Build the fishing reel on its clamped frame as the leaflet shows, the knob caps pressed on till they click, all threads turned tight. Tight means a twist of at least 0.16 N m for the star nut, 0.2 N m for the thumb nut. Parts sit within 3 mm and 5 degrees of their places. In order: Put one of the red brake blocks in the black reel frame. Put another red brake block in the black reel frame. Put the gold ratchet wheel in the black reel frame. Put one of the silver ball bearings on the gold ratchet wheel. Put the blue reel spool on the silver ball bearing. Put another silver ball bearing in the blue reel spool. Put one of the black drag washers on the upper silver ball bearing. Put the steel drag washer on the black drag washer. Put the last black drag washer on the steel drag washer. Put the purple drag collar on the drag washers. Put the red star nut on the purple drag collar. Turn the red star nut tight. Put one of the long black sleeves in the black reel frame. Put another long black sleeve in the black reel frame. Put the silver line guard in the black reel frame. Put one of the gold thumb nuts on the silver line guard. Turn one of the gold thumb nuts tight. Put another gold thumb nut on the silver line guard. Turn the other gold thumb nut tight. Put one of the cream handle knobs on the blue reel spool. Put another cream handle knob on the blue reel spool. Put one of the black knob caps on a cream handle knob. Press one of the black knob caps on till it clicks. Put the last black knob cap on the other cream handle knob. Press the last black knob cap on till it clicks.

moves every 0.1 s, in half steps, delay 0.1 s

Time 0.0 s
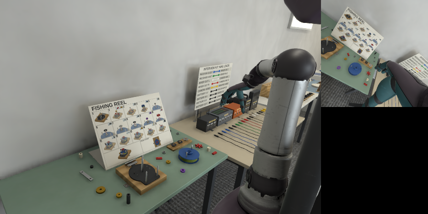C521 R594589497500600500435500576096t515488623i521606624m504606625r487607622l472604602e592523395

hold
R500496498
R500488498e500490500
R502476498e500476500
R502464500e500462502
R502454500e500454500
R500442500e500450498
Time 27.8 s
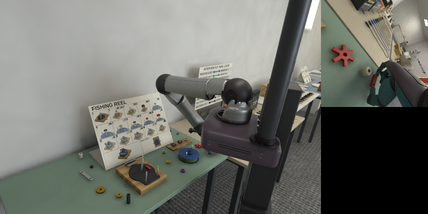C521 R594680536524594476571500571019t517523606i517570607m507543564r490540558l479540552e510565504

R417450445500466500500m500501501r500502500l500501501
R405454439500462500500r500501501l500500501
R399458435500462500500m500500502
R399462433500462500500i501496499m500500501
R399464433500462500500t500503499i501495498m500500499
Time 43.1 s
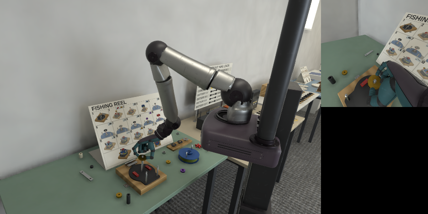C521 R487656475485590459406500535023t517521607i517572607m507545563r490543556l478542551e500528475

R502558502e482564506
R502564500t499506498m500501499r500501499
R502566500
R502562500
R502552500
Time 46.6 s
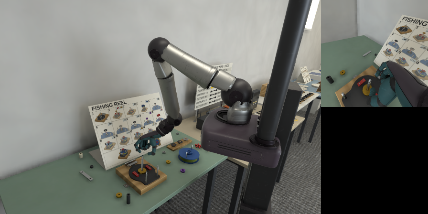C521 R490652482485590460406500535020t516522606i517569607m506543573r490540565l479539559e503525480

R555540613504500498500e513556576
R555544609e515564574
R555548609504500498500
R555548607506500498500
R555550607
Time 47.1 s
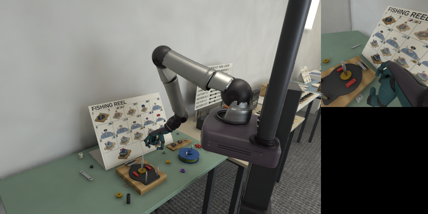C521 R501660504486592462406500535020t516522606i517571608m507543574r490541566l478539560e506535494

R551550603504500500500
R549552599504500500500e531568558
R541550584506500498500
R535548568
R523544546
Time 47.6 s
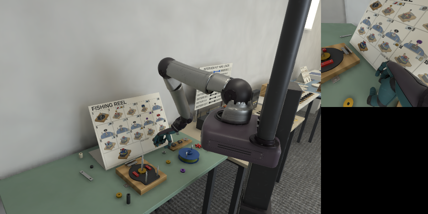C521 R512671526487593465406500535020t516522606i517571608m507543574r490541566l478539560e513549508

R516540526
R506526510502500500500
hold
hold
hold
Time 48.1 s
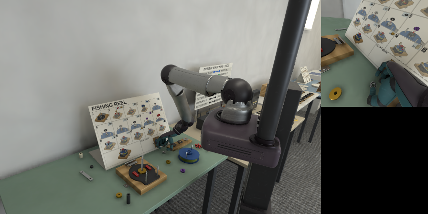C521 R515679533488593466406500535020t516522606i517571608m507543574r490541566l478539560e517557512

hold
hold
hold
R500498498
hold
hold
hold
R502500498
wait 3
R504502498
R508508498
R508516498
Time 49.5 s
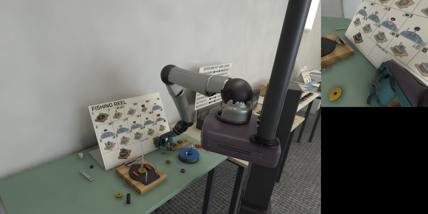C521 R515679533488593467406500535020t516522606i517571608m507543574r490541566l478539560e517558512

R504524500
R502526500
R502526498
R502516498
hold
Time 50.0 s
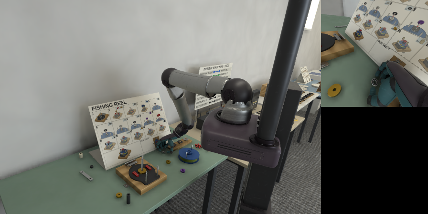C521 R516685533488593467406500535020t516522606i517571608m507543574r490541566l478539560e518562513

hold
hold
Rt501505500i501495500
hold
Ri500495500
Ri500495500
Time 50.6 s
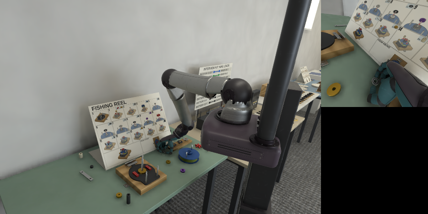C521 R516685533488593467406500535013t517527606i518566608m507543574r490541566l478539560e518562513

Rt500501500i500495500
Rt500502500i501495500
Rt500503500i501495500
Rt500501500i500499499
Rt500502499i500497498m500500498r500500498l501500499
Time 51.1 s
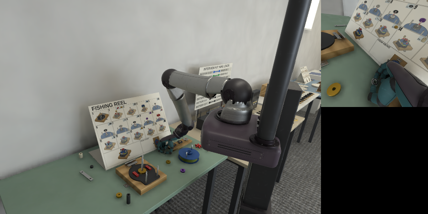C521 R516685533488593467406500535009t517528607i518561609m507543574r490541566l478539560e518562513

Rt501505498i501495497m500500497r500500497l501500497
Ri501494497m500500497
Rt500506498i501492497m500500497r500500497l501500497
Rm500500497r500500497
R500496498m500500497r500500497l500500498
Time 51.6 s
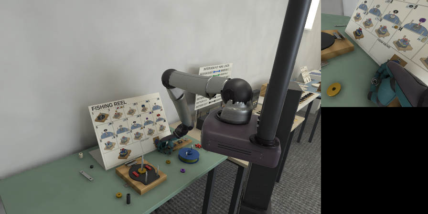C521 R516685533488593467406500535008t518530607i518562608m507544570r490540562l479539556e518562513

R500480496500502500500m500500497r500500497l500500498
R498458492500504500500
R490434478500510500500m500500497r500501497l500501498
R482420458500514500500
R471418434500518500500m500500497l500501498e465410450
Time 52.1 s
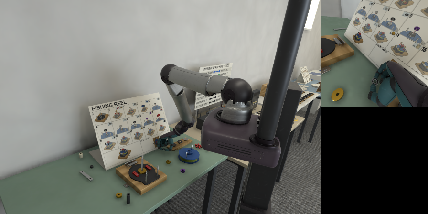C521 R514676530486594467408500539008t518530607i518562609m507544565r491541558l479540553e515552510

R463422416500520500500m500501498r499501498e463410438
R455430406500520500500e463416428
R453436399500520500500e467420424
R453442395500520500500m500501499r500502499l500501499e469426418
R451446393500520500500e473430412
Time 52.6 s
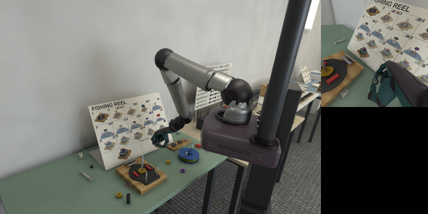C521 R504660510481594471415500553009t518530607i518562609m507545563r490542556l478541551e507534495

R451448391500520500500e477432404
R451450393500520500500e483434400
R453454395498520500500e489438398
R455458400498520500500
R459468410500518500500
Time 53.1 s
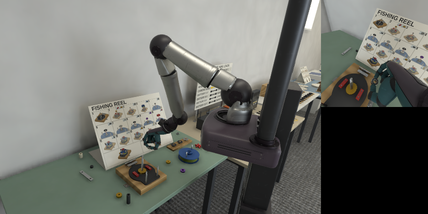C521 R493650489477594473424500565009t518530607i518562609m507545562r490543555l478542551e504522477

R465478422500514500500
R477498444500510500500
R484512466
R494516486500504500500
hold
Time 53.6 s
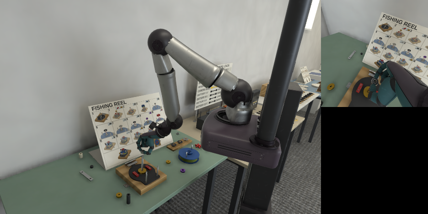C521 R486649475475594475430500572009t518530607i518562609m507545562r490543555l478542551e502517460

hold
hold
hold
hold
hold
R504500502
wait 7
R504502500
R504506500
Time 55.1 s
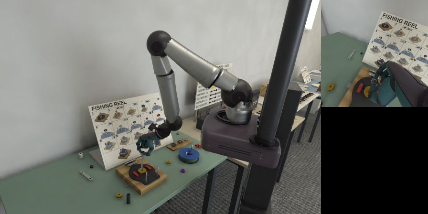C521 R486649475475594476431500572009t518530607i518562609m507545562r490543555l478542551e501518460

R504510500
R504512502
R504512502
R504512502t499505497i502492496
R502512500
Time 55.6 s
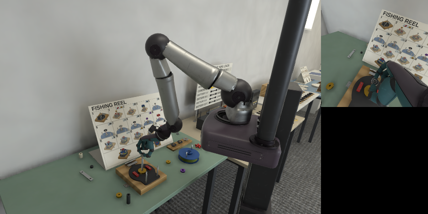C521 R487652475475594476431500572009t518530607i518562609m507545562r490543555l478542551e500521461

R502512500
R502512500
R502514500
R502514502
R502510502
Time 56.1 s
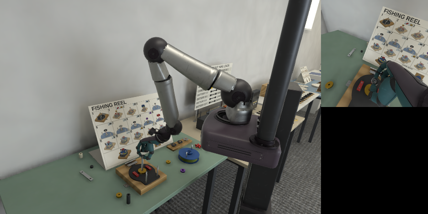C521 R487656475475594476431500572009t518530607i519562609m507545562r490543555l478542551e498524461

hold
R504500500
hold
hold
R502516502
R502534502
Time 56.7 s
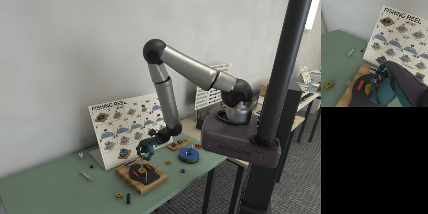C521 R487656475475594476431500572009t518530607i519562609m507545562r490543555l478542551e498525461

R502552500e478558498
R502558500
R502560500
R504556500
R504546500
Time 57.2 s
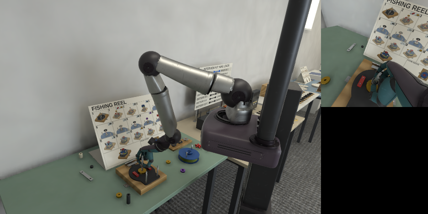C521 R487668475475594476431500572009t517530607i519562609m507545562r490543555l478542551e494537462

R504536500
R502520500
hold
hold
hold
Rt500502499i500495498
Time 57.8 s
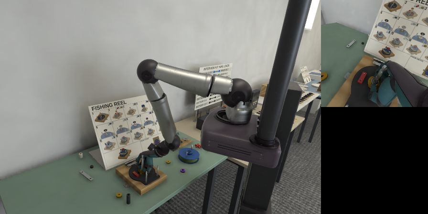C521 R487674475475594476431500572009t517530607i519562609m507545562r490543555l478542551e493545462

Rt500499500i500499500
Rt500498500i500502500
Rt500496500i500504499
Rt499493501i499508499m500499503r500499502l500499501
R502500502t500495500m500499506r500496504l501498505
